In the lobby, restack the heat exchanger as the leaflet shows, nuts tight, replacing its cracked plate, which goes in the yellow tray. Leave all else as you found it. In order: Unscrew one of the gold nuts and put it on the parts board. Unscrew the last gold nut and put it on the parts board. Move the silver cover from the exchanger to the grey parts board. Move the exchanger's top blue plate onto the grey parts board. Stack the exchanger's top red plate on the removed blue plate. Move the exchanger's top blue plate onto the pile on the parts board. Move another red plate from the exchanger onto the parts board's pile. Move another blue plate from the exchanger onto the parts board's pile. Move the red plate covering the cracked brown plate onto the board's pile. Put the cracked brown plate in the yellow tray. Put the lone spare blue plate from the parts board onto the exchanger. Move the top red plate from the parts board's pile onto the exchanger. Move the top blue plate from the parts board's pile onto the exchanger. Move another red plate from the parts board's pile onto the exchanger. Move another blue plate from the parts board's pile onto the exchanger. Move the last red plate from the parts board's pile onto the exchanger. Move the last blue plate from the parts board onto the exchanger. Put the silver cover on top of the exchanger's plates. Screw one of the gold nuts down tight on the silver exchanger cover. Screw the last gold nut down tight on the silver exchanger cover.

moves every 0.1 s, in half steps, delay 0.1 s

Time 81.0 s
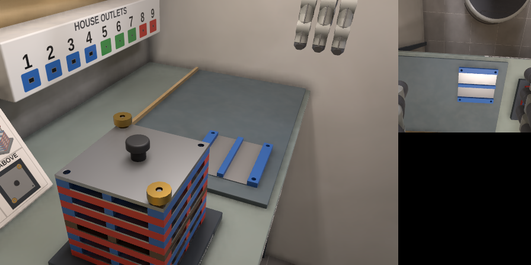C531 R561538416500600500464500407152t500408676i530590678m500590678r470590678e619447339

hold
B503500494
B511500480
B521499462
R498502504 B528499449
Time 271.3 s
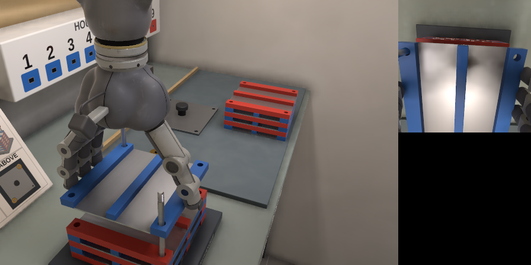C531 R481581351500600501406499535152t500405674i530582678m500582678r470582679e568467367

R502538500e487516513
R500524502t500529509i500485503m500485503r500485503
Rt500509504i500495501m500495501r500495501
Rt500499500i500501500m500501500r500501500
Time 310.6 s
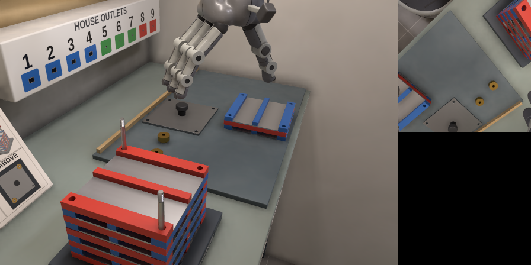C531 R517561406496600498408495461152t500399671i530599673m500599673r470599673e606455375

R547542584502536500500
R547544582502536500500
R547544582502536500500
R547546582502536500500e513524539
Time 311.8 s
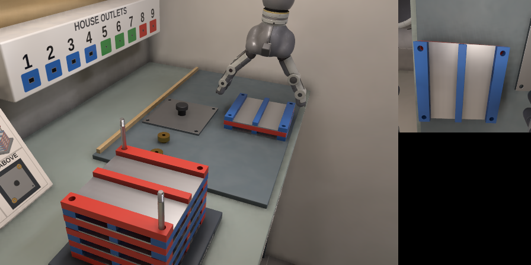C531 R545590457496600501406496535152t500399671i530599673m500599673r470599673e610471399

R500504500502500500500
hold
hold
hold
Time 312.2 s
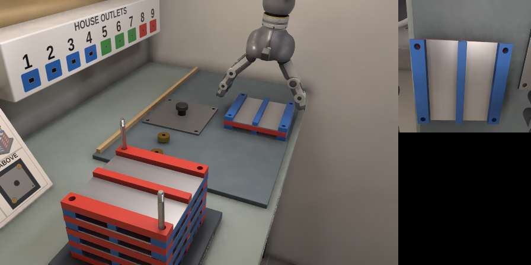C531 R545591457496600502406496535152t500399671i530599673m500599673r470599673e610471398

hold
R500510498
R498522498
R498538498
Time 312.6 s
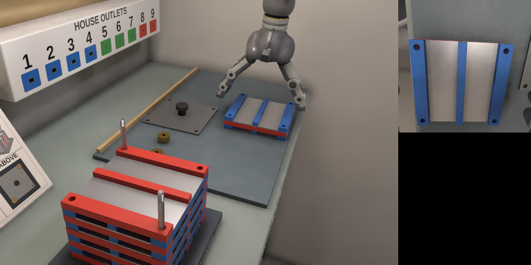C531 R545593457496600502406496535152t500399671i530599673m500599673r470599673e609471399

R500546500t500504502i500497502m500493503r500498502
R500540500t500511505i500490505m500485504r500490505
R500526500i500490505m500486504r500489505
R500512498t500505503i500490504r500489504
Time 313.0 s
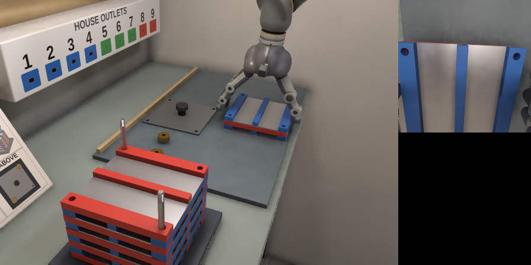C531 R545602457496600501406496535152t500406674i530592676m500588677r470592677e607475402

Rt500492496i500490501m500497501r500490501
Ri500487501r500490501
Rt500504502i500499501m500494502r500499501
R500500500t500523510i500497503m500487504r500496503
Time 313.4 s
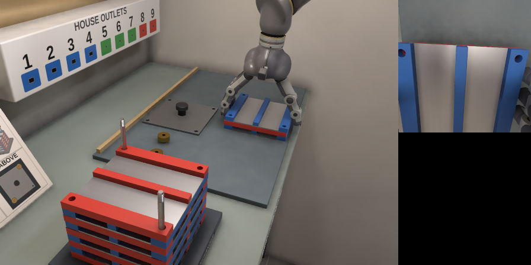C531 R545603457496600502406496535152t500399671i530582678m500585678r470582678e607475403

Rt500540513i500492504m500480505r500486505
Rt500539511i500486504m500480504r500480505
Rt500542511i500480503m500474503r500475503
R498498500
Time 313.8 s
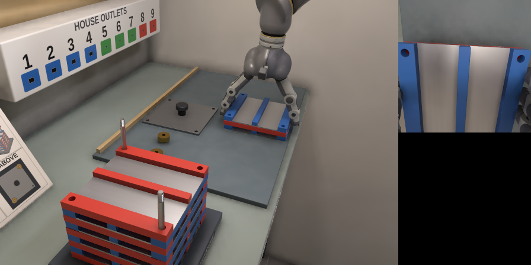C531 R545602457497600501406496535152t500405674i530585679m500584678r470584679e607475402

R498488500
R495472494r500476504e513488491
R488450479e510476479
R479438464
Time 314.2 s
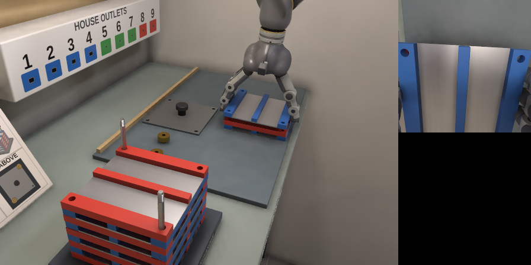C531 R544596455496600502406496535152t500405674i530584678m500584677r470583678e609472400

R465436443
R456440430
R452442424
R453442422
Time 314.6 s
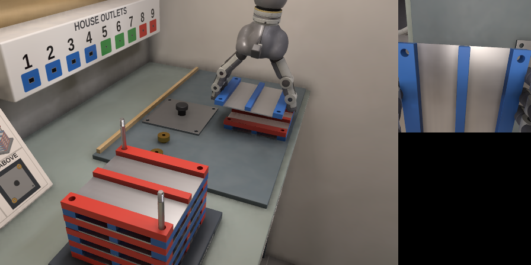C531 R535583440496600502406495535152t500405674i530584678m500584677r470583678e606463389

R452442424
R452442424
R450442423498500498500
R451442421
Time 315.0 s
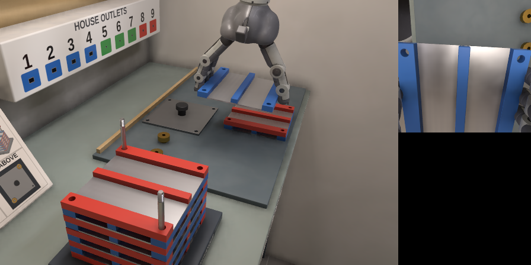C531 R524570423496600502406496535152t500405674i530584678m500584677r470583678e603456377

R451446421e491484467
R451452419
R449464417
R445474413
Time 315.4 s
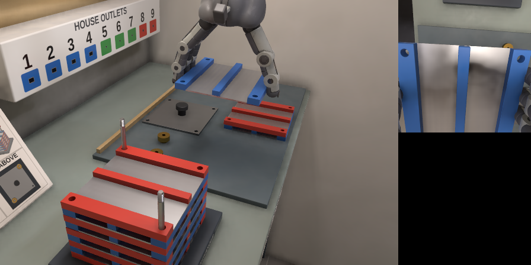C531 R514560405497600502406496535152t500405674i530584678m500584677r470583678e601453369

R443484411
R443492411
R444496409498500500500t500540511i500482504m500473505
R444496409
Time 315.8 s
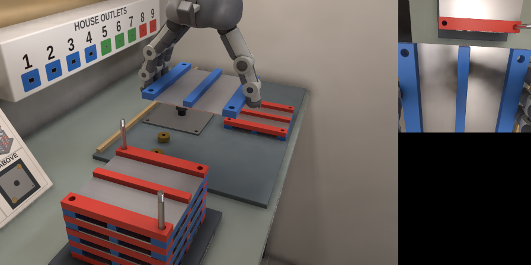C531 R501557384497600501406497535152t500405674i530584678m500583677r470583678e594453366

R444498409e460514499
R443498411
R443498411500500500500
R447500411
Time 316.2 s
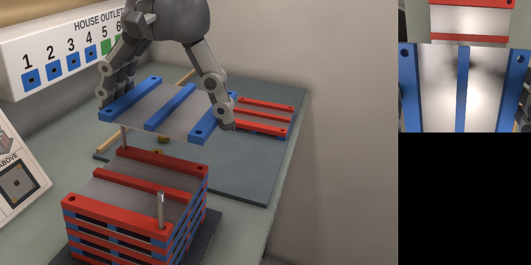C531 R490557367498600501406497535152t500405674i530584678m500583677r470583678e587456365

R454510424
R465520445
R479524470
R491522487
